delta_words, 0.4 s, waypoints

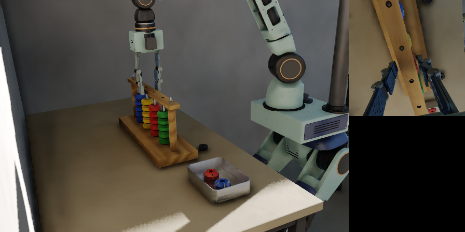R -96 292 1110, 0 100 0, 91 0 42, 44. Base. Camera 484, -2 34 94, 100 5 0

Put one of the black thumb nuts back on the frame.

R right 6 up 25 near 4 cw 3
